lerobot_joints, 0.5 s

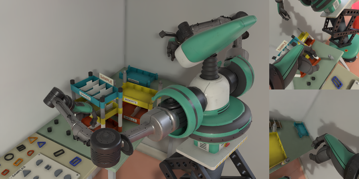R joints 152 50 -104 133 95 -105 111, 377 -169 349, 7 -4 -100, 79 -60 8, 24, tips 15 27 124, 24 67 125, 6 66 125, -10 40 66, -21 39 59. L joints 83 91 -72 99 133 -92 -90, 376 377 189, 0 -10 -99, 17 98 -10, 29, tips 15 -25 124, 24 -69 125, 6 -68 125, -10 -41 66, -22 -39 59. Torso joints 221. Base. Camera -424 909 978, 59 -60 -53, -70 -72 3
{"right_j1.pos": 152.3, "right_j2.pos": 50.0, "right_j3.pos": -104.2, "right_j4.pos": 133.3, "right_j5.pos": 94.8, "right_j6.pos": -105.2, "right_j7.pos": 110.9, "right_grip.pos": 25, "right_thumb_x.pos": 14.8, "right_thumb_y.pos": 27.4, "right_thumb_z.pos": 124.3, "right_index_x.pos": 24.0, "right_index_y.pos": 66.6, "right_index_z.pos": 125.3, "right_middle_x.pos": 5.9, "right_middle_y.pos": 66.4, "right_middle_z.pos": 124.8, "right_ring_x.pos": -9.7, "right_ring_y.pos": 39.8, "right_ring_z.pos": 66.2, "right_little_x.pos": -21.3, "right_little_y.pos": 39.2, "right_little_z.pos": 59.3, "left_j1.pos": 82.8, "left_j2.pos": 90.7, "left_j3.pos": -71.8, "left_j4.pos": 98.7, "left_j5.pos": 133.4, "left_j6.pos": -92.0, "left_j7.pos": -90.2, "left_grip.pos": 30, "left_thumb_x.pos": 15.3, "left_thumb_y.pos": -24.8, "left_thumb_z.pos": 124.3, "left_index_x.pos": 24.1, "left_index_y.pos": -68.8, "left_index_z.pos": 124.9, "left_middle_x.pos": 5.9, "left_middle_y.pos": -68.4, "left_middle_z.pos": 125.0, "left_ring_x.pos": -9.8, "left_ring_y.pos": -40.7, "left_ring_z.pos": 65.9, "left_little_x.pos": -21.5, "left_little_y.pos": -39.3, "left_little_z.pos": 59.3, "t1.pos": 221.3, "forward.pos": 0.0, "left.pos": 0.0, "turn_left.pos": 0.0}

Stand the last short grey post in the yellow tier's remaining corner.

{"right_j1.pos": 152.3, "right_j2.pos": 50.0, "right_j3.pos": -104.2, "right_j4.pos": 133.3, "right_j5.pos": 94.8, "right_j6.pos": -105.2, "right_j7.pos": 110.9, "right_grip.pos": 25, "right_thumb_x.pos": 15.0, "right_thumb_y.pos": 27.6, "right_thumb_z.pos": 124.2, "right_index_x.pos": 24.0, "right_index_y.pos": 66.7, "right_index_z.pos": 125.3, "right_middle_x.pos": 5.9, "right_middle_y.pos": 66.9, "right_middle_z.pos": 124.8, "right_ring_x.pos": -9.7, "right_ring_y.pos": 39.9, "right_ring_z.pos": 66.4, "right_little_x.pos": -20.8, "right_little_y.pos": 39.5, "right_little_z.pos": 58.6, "left_j1.pos": 77.8, "left_j2.pos": 89.0, "left_j3.pos": -75.0, "left_j4.pos": 106.4, "left_j5.pos": 129.0, "left_j6.pos": -93.5, "left_j7.pos": -102.5, "left_grip.pos": 31, "left_thumb_x.pos": 15.4, "left_thumb_y.pos": -24.3, "left_thumb_z.pos": 124.2, "left_index_x.pos": 24.2, "left_index_y.pos": -69.4, "left_index_z.pos": 124.8, "left_middle_x.pos": 5.8, "left_middle_y.pos": -68.7, "left_middle_z.pos": 125.0, "left_ring_x.pos": -9.8, "left_ring_y.pos": -40.7, "left_ring_z.pos": 66.1, "left_little_x.pos": -21.1, "left_little_y.pos": -39.1, "left_little_z.pos": 58.6, "t1.pos": 221.3, "forward.pos": 0.0, "left.pos": 0.0, "turn_left.pos": 0.0}
